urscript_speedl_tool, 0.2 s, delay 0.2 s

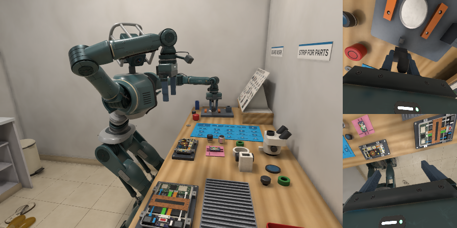R -13 152 765, 0 100 0, -24 0 -97, 110. L 302 408 1458, -1 100 0, 100 1 -1, 32. Base. Camera 484, -1 29 96, 100 5 0

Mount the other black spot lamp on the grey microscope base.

speedl(in_tool([0.000, 0.000, 0.000, 0.00, 0.00, 0.00]), a=5) # right
rq_move(0) # right
speedl(in_tool([0.031, -0.005, -0.005, 0.00, 0.00, 0.22]), a=5) # left
rq_move(255) # left
set_base([0.000, 0.000, 0.00])
